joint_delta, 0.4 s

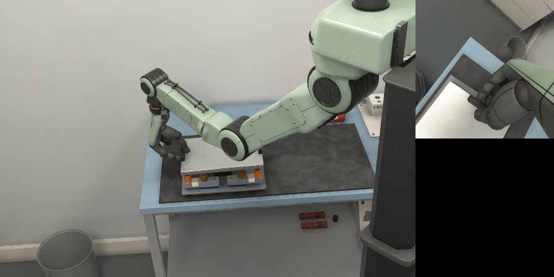R joints -1 42 65 -3 -107 -44, 674 -13 122, -43 -47 -77, 56 53 -64, 15, tips 20 37 149, 31 70 150, 9 74 150, -13 51 67. Torso joints 683. Base. Camera -502 911 1222, 61 -54 -58, -70 -71 -8

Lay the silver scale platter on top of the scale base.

R501508475505502488485t503533487i498486495m498484493r500500500 B500500500
